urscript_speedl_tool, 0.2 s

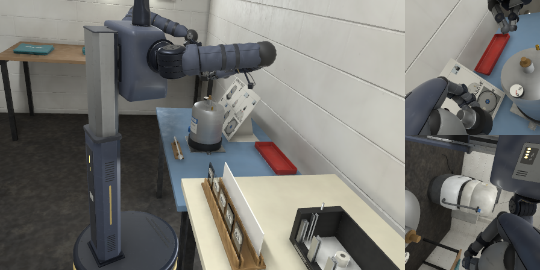R 93 408 1568, -46 50 73, -85 0 -53, 0, tips 15 39 125, 17 50 125, 7 43 72, -10 41 64, -21 39 58. L 57 444 1730, 0 100 0, -94 0 35, 34, tips 15 -22 124, 24 -71 125, 6 -71 125, -10 -42 56, -22 -42 51. Base. Camera 1502, 4 42 91, 99 -10 0

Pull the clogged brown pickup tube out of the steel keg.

speedl(in_tool([0.000, 0.000, 0.000, 0.00, 0.00, 0.00]), a=5) # right
rq_move(254) # right
set_thumb([-0.002, -0.015, 0.005]) # right
set_index([-0.001, 0.018, 0.004]) # right
set_middle([0.000, -0.001, 0.007]) # right
set_ring([0.000, 0.000, 0.000]) # right
set_little([0.000, 0.000, 0.000]) # right
speedl(in_tool([0.000, 0.000, 0.000, 0.00, 0.00, 0.00]), a=5) # left
rq_move(203) # left
set_thumb([0.000, 0.000, 0.000]) # left
set_index([0.000, 0.000, 0.000]) # left
set_middle([0.000, 0.000, 0.000]) # left
set_ring([0.000, 0.000, 0.000]) # left
set_little([0.000, 0.000, 0.000]) # left
set_base([0.000, 0.000, 0.00])
